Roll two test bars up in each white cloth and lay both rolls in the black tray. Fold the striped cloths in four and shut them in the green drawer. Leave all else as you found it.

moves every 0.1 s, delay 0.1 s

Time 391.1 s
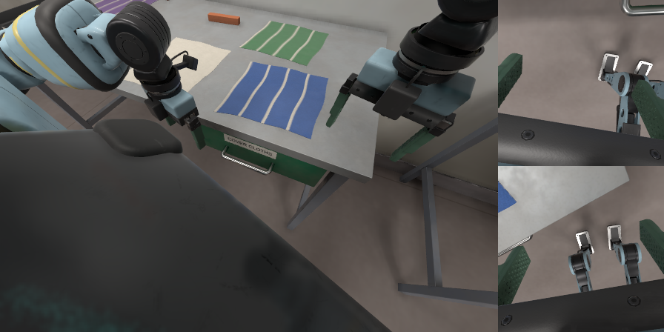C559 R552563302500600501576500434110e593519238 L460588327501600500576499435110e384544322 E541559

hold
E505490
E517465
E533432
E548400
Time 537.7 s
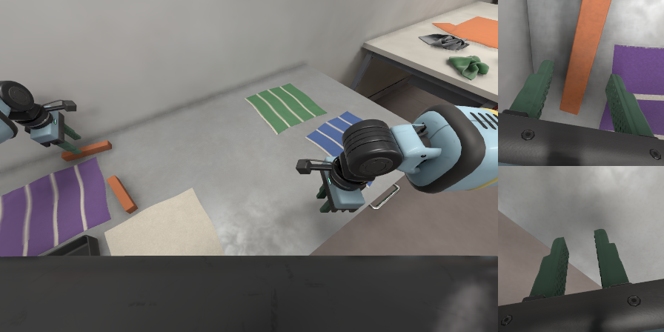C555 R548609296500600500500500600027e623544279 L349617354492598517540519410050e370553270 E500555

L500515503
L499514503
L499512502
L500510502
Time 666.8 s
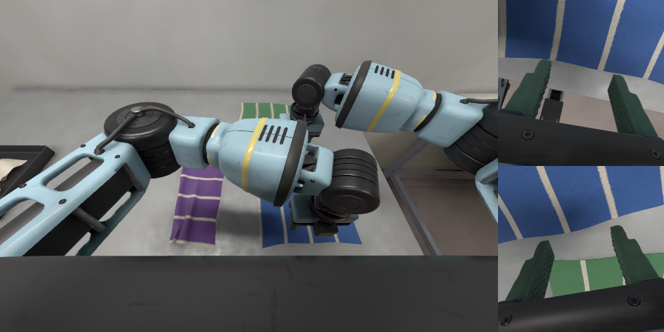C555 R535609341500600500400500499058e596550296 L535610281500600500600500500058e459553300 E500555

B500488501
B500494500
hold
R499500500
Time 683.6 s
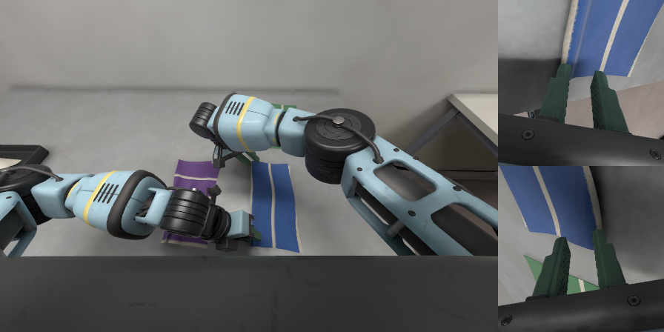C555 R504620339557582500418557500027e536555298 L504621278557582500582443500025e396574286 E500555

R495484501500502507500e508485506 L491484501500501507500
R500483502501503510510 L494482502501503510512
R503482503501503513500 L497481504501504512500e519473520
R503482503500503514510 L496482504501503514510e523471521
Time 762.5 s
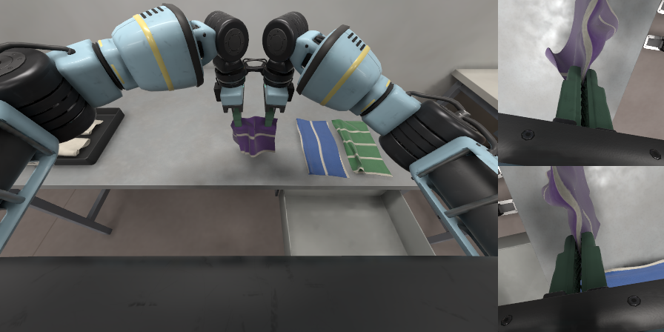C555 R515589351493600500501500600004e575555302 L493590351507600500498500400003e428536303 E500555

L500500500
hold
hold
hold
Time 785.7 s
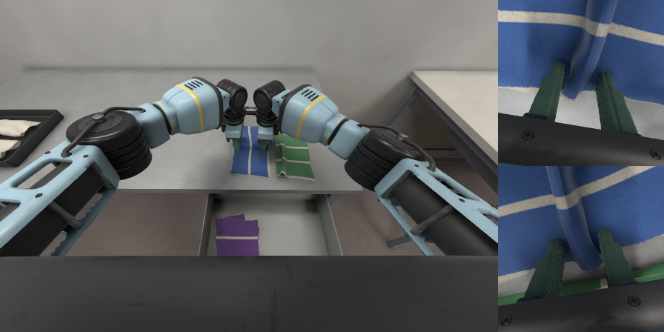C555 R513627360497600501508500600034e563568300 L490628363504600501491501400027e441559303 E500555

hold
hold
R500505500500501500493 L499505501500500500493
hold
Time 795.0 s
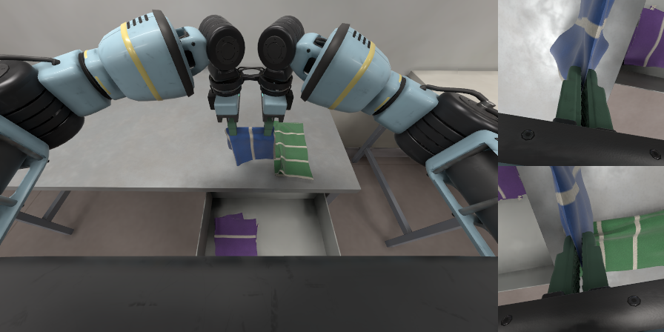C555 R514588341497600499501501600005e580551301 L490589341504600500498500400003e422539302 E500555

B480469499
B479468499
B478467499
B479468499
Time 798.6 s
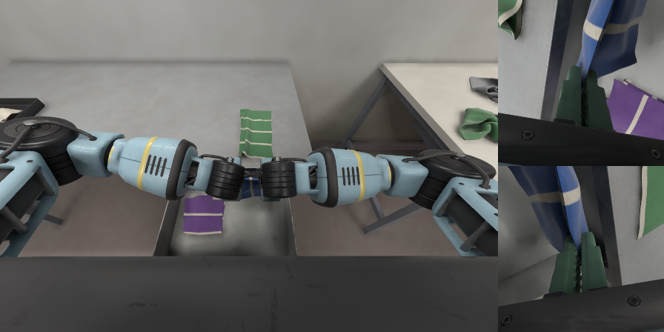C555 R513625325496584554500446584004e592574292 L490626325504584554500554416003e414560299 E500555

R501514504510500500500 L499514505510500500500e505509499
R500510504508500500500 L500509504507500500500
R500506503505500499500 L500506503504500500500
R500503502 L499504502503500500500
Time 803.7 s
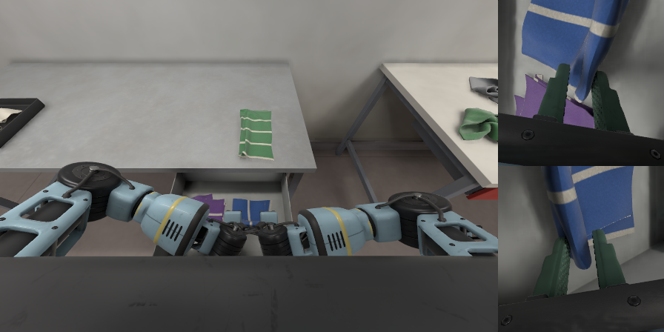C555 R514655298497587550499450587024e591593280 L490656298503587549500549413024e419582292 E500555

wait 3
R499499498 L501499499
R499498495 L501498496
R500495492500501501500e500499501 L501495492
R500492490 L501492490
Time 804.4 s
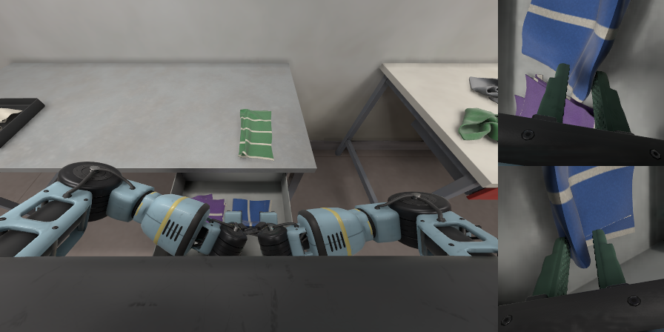C555 R514655297497587550499450587024e590593280 L490656297503587549500549413024e419582292 E500555

R500488490499500501500 L501489490
R500486490498500500500 L500486491499500499500
R500483493498500500500 L500482493498500499500
R499480495497500500507 L499480496497500500507e499489505
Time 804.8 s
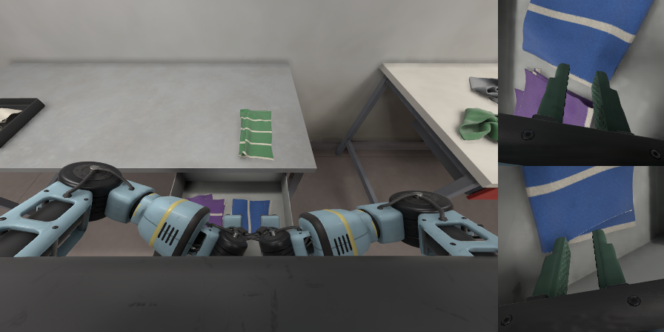C555 R514650293496587549500451587024e591592281 L491651293504587549500549413024e419581292 E500555

R501477500494500500500 L500478500495500500500e497484507
R502475505492500500510 L500475504493500500514
R502473509491500500500 L500473508491500500500
R501472511490500501508 L500472511490500500508
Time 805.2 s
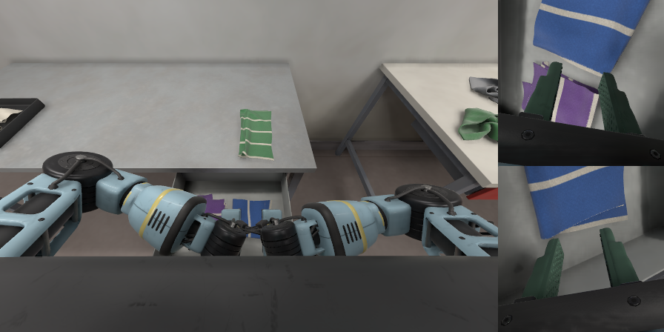C555 R514640293496591542500458591040e592588283 L490641293504590543501543410039e417575294 E500555

R502472511490500501500 L500472511490500499500
R502474511491500501500 L500474510490500499503
R501480508493500500500 L500481508492501500500
R501487505496500500500e501489506 L500487505496500500500
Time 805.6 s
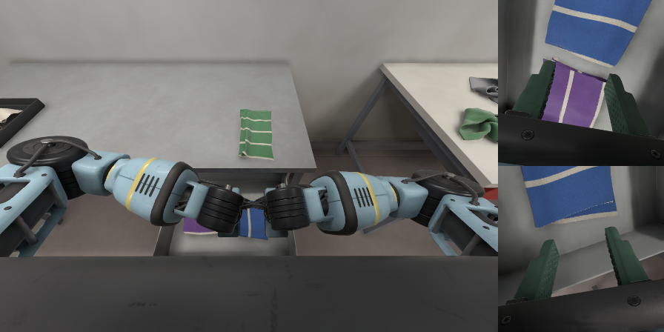C555 R515628297495596528500472596048e595581287 L490629297505596528501528404050e412567296 E500555

R500494503498500500500 L500494503498500500500
R500499501499500500503
R500500500
hold
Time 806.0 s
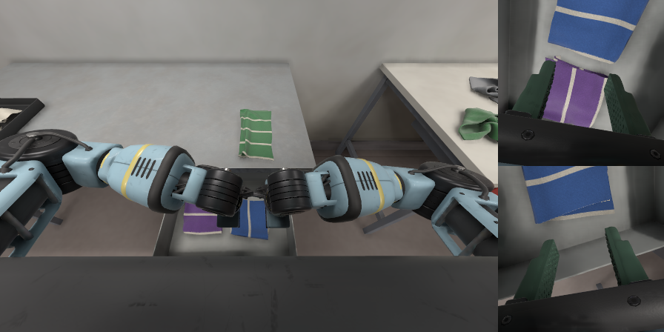C555 R515624299495597524500476597050e595578289 L491625299505597524500524403050e412564297 E500555

hold
hold
R500497504499500500500 L499497503499500500503e499494501
R500493508498500500507 L499493508498500500508
R501486516497500500500 L499486515496500500500
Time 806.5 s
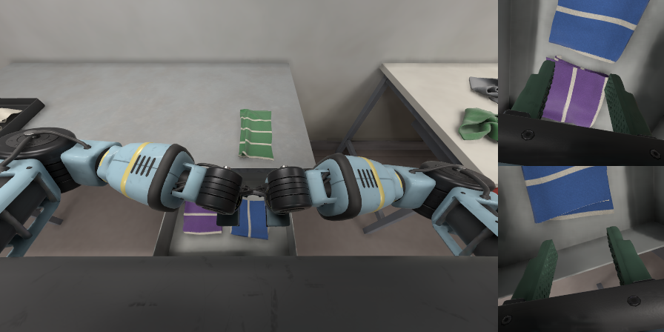C555 R515623300495597523500477597051e595578289 L490624300505597523500523403058e411563297 E500555

R502481522495500500512 L498481521494500500507
R502476528493500500500 L497476527493500500500
R502475532492500500504 L497475531493500500504
R501478535493500500500 L498478534493500500500
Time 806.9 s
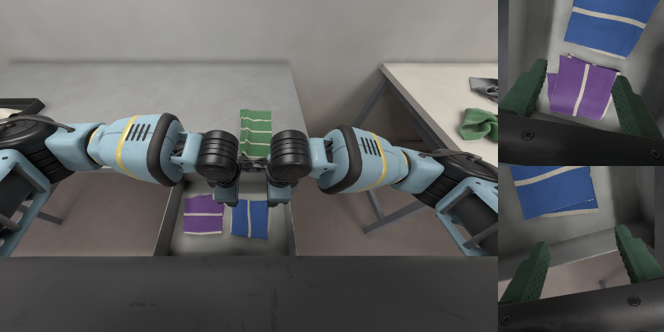C555 R516615310495599515500485599069e595572292 L489616310505599515500515401069e410557298 E500555

R501484538495500500500 L498483537494500500500
R501491541496500500500 L498490540496500500500
R500496543497500500500 L498496543497500500500e512493505
R499499545498500500500 L499499544497500500500
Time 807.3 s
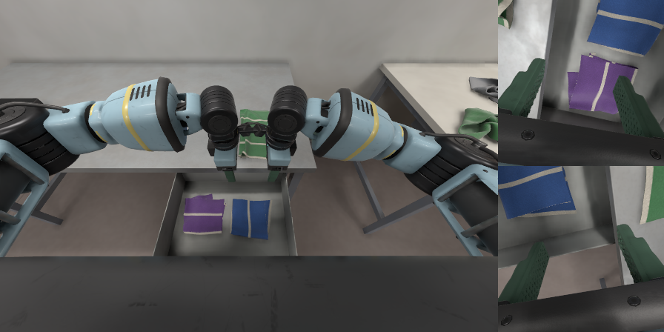C555 R516609327495600506500494600069e591566295 L488610327505600507500507400069e411553299 E500555

R499499545498500500500 L499499545498500500500
R500500545 L499500545498500500500
R500500544499500500500 L499500544498500500500
R500500540499500500500 L499500539
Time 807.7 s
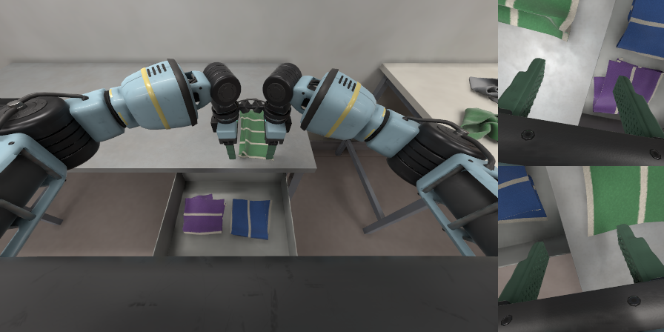C555 R516608346495600503500497600069e582563299 L488609346505600502500502400069e420552302 E500555

R499500535499500500500 L499500534499500500500
R499501525 L499500524
R499500515500500499500 L500500515
R500500507 L500500507
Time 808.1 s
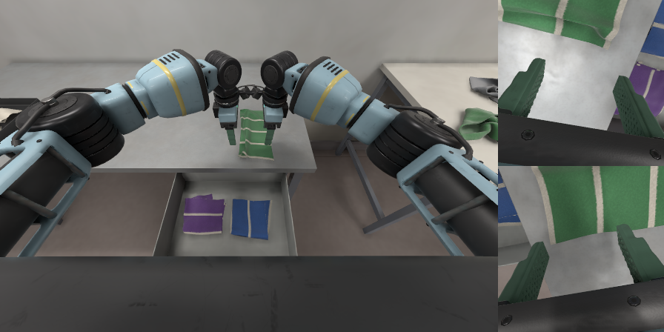C555 R516608359494600500500500600069e571559302 L487609359505600500500500400069e431551303 E500555

hold
hold
R500500500
B501500500
B510498500
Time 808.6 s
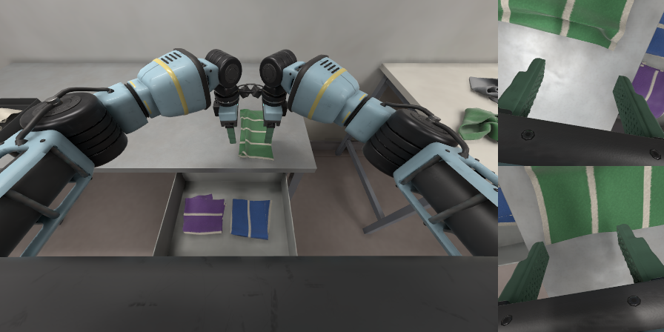C555 R516608361495600500500500600069e569558302 L487609360505600500500500400069e432551303 E500555

B524494501
B537490501
B543489501
B539490500
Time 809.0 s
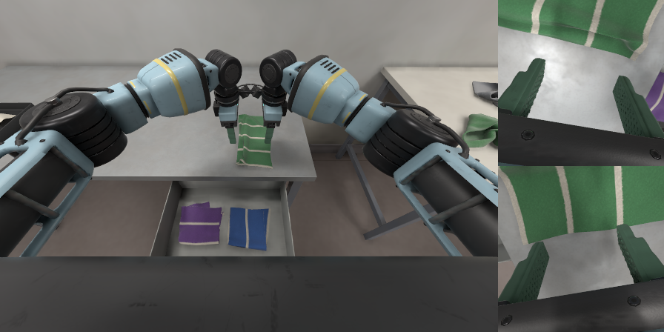C555 R516608361495600500500500600069e568558300 L487609360505600501500501400069e432551301 E500555

B526494500
hold
hold
hold
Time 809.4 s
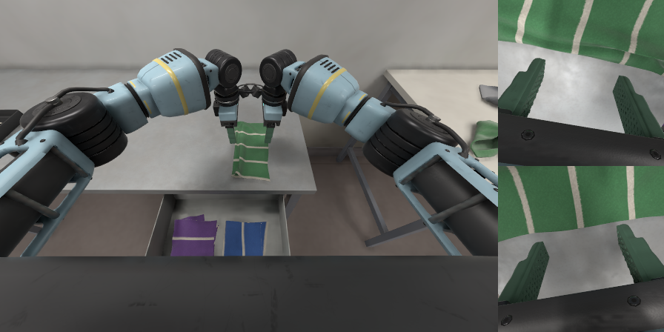C555 R516609360495600500500500600069e569558301 L487610360505600500500500400069e432551303 E500555

hold
hold
hold
hold
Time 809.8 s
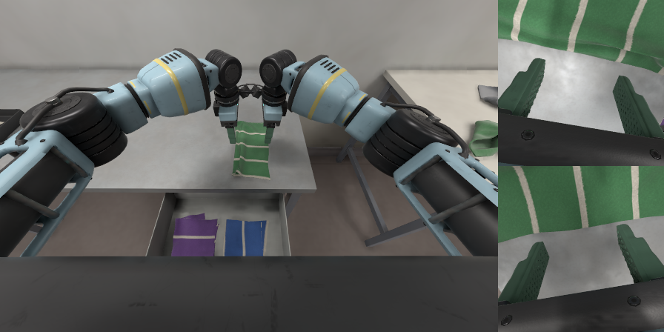C555 R516609360495600500500500600069e569558302 L487609360505600500500500400069e432551303 E500555

R499503500 L501503500
R498508501500501500500 L503508502500501500500
R497516502500503501500 L506516504500503499500
R496521502500504501500 L508521505500503499500
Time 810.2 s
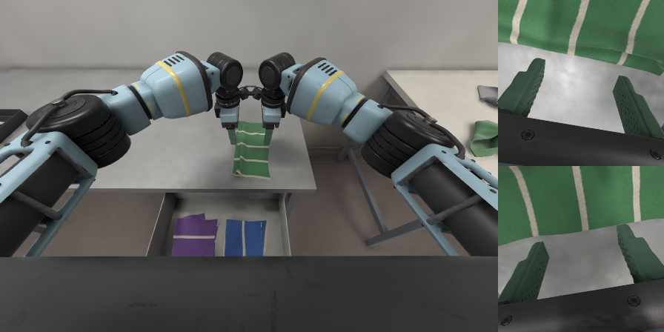C555 R515611361495600500501500600069e568559302 L488612361505600500499500400069e433552303 E500555

R495523502500503501500 L508524505500503499500
R495523502500502501500 L507523505500503499500
R497521501500502501500 L505521502
R499517501 L503516501
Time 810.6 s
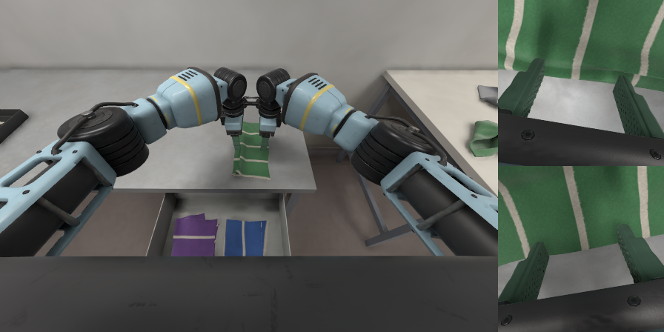C555 R513621362493600500505500600069e565564301 L491622363507600500494500400069e440557303 E500555

R500511500 L500511500
R499506500 L500507500
R500503500
hold
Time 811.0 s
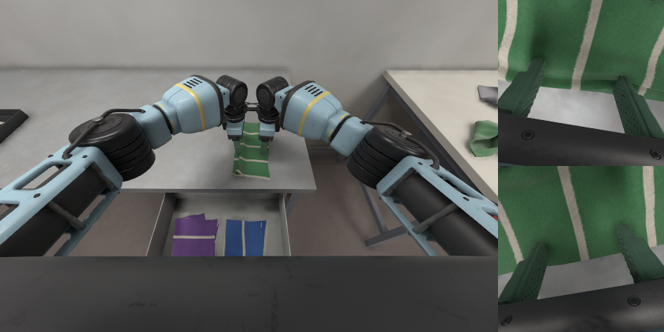C555 R513625362493600500506500600069e564566300 L492626363507600500494500400069e442560302 E500555

hold
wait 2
R500502500 L500502500
R500503500 L500503501
R499504500 L501504500
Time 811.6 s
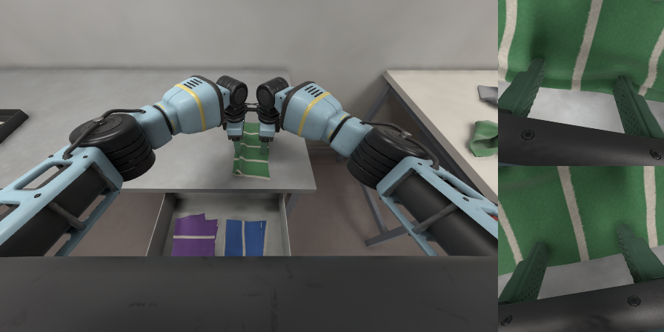C555 R513626362493600500506500600069e564566300 L491626363507600500494500400069e442560302 E500555

R499504500 L501504500
R500505500 L500504500
R500505500 L500504500
R500505499500500500500 L500505500
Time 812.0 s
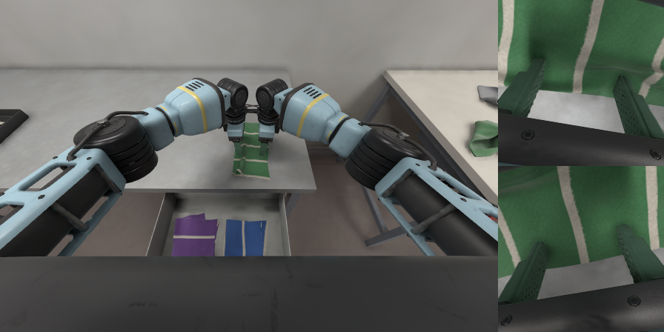C555 R513627362493600501506500600069e563567300 L492628363507600500494500400069e443561302 E500555

L500506500
R500505500
L500505500
hold
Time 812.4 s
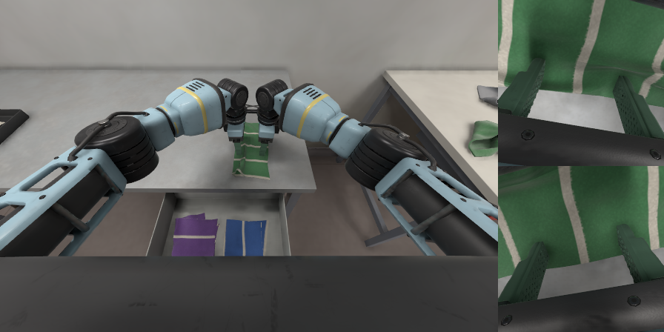C555 R513627362493600501506499600069e563567300 L492628363506600500494501400069e443561302 E500555

hold
R500504500 L500504500
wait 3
L500504500500500499500
R500505500
hold
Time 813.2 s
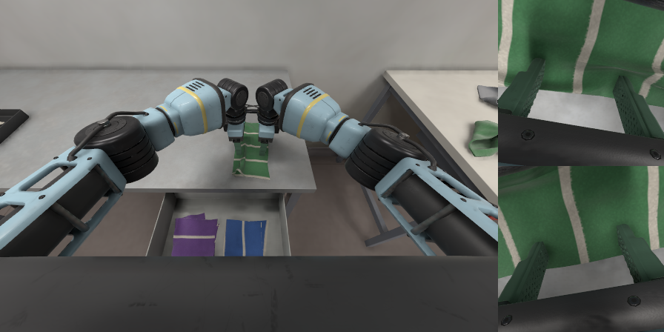C555 R513627362493600501506500600069e563567300 L492628363507600500494501400069e443561302 E500555

R500505500500500500490 L500505500500500500490
R500505500500500500490 L500505500500500500490
R501505500500500500490 L500505500500500500490
hold
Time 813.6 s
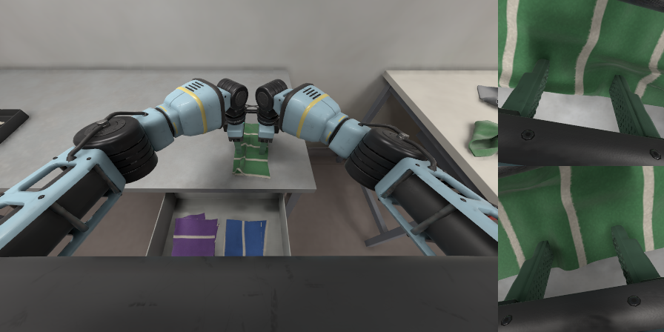C555 R513627362493600501506499600059e563567300 L492628363507600500494501400060e443561302 E500555

L499504501500500500490
L499504501500500500490
L500505501500500500503
hold
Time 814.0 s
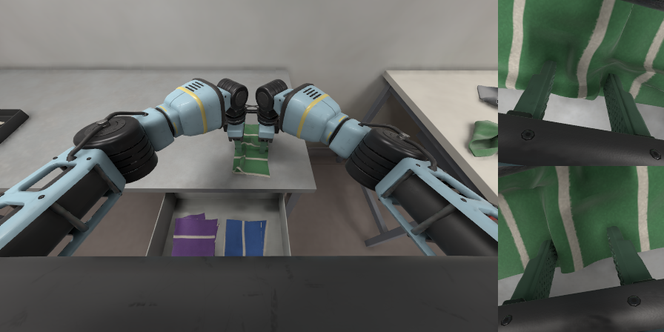C555 R513627362493600501506499600051e563567300 L492628363507600500494501400049e443561302 E500555

R501505501499500500490 L500504500500500500490
hold
hold
L499505501
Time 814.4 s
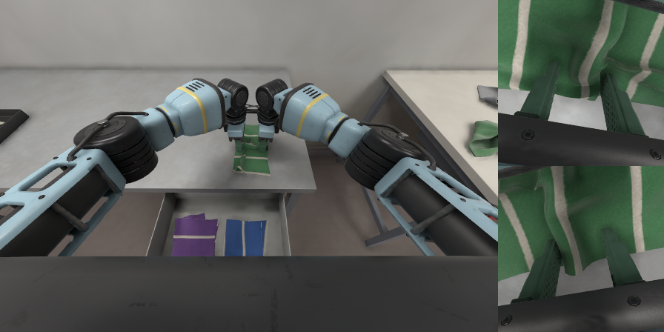C555 R513627362493600500506500600041e563567300 L492628363507600501494501400042e443561302 E500555

R500505500500500500490 L499505501500500499490
hold
hold
hold
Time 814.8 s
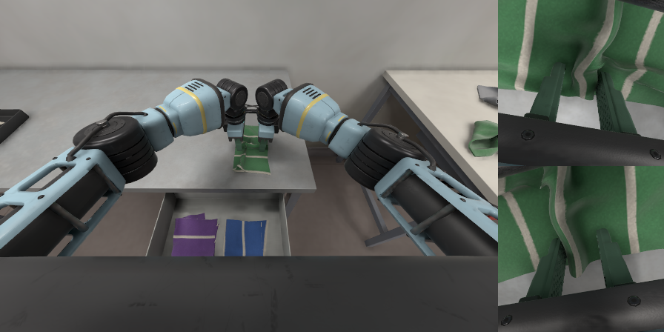C555 R513627362493600501506499600032e563567300 L492628363507600501494501400032e443561302 E500555

R501506500500500500490 L499505500500500500490
R501505500500500500490
R501505500
hold
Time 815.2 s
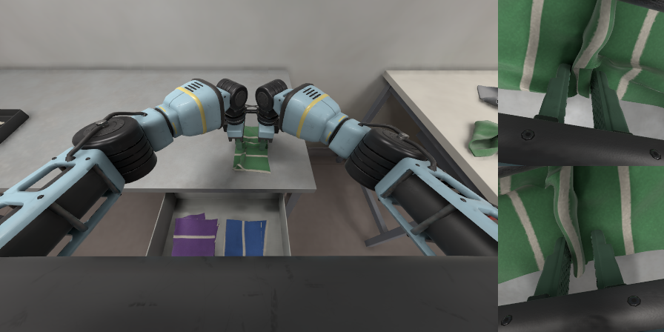C555 R513627362493600501506499600022e563567300 L492628363507600501494501400023e442561302 E500555

R501505500499500500490 L500505500499500500490
R501505500499500500490 L500505500499500500490
R501505501500500500490
L500505500500500500500
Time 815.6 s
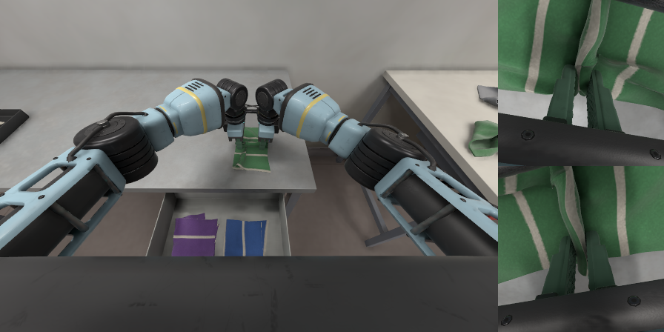C555 R513627362493600501506500600012e563567300 L492628363507600500494501400013e443561302 E500555

R501505500499501500494 L500505500500500500493
R501506500499501500494 L500505501500500500493
R501505501500500500500
hold
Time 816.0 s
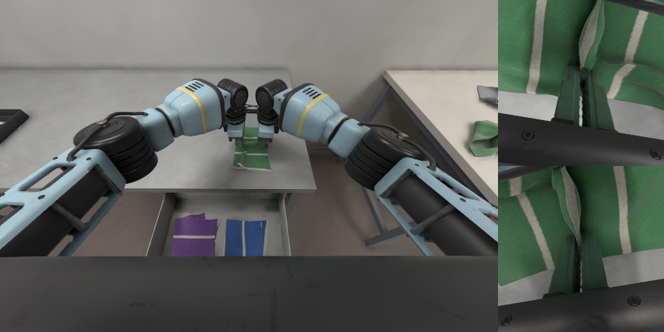C555 R513627362493600501506500600004e563567300 L492628363507600501494501400005e443561302 E500555

L499505500
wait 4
R501506501
hold
R501505500
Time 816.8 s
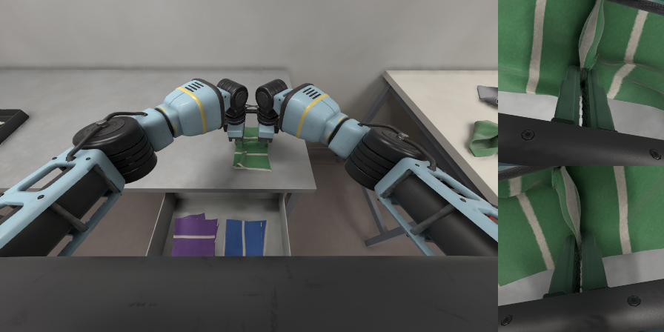C555 R513627362493600501506500600004e563567300 L492628363507600501494501400005e443561302 E500555

hold
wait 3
R501506501
hold
hold
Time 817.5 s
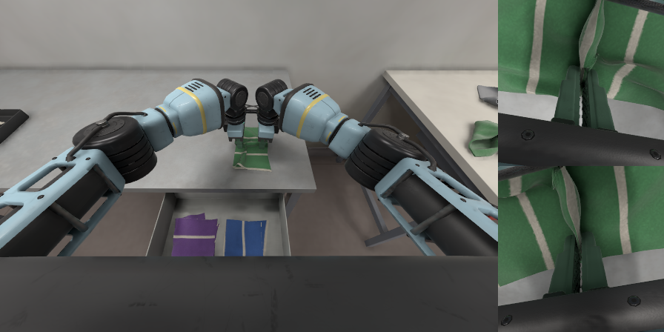C555 R513627362493600501506499600004e563567300 L492628363507600501494501400005e443561302 E500555

R501505500
hold
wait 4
R501506501
hold
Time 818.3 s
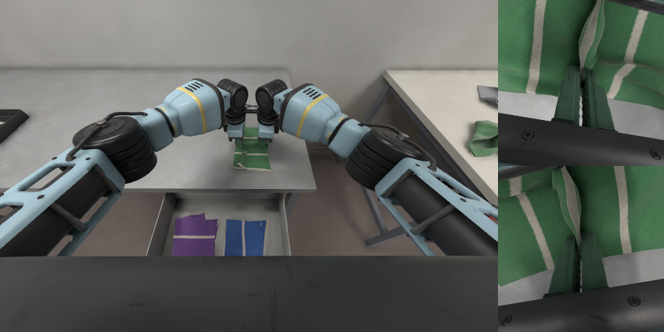C555 R513627362493600501506499600004e563567300 L492628363507600501494501400005e442561302 E500555

R501505500
hold
hold
hold
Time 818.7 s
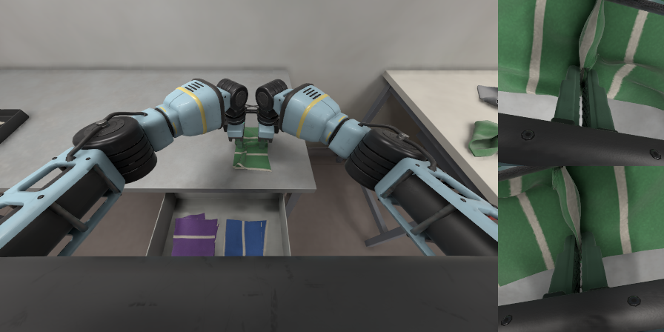C555 R513627362493600501506499600004e563567300 L492628363507600501494501400005e442561302 E500555

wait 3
R501506501
hold
R501505500
hold
hold
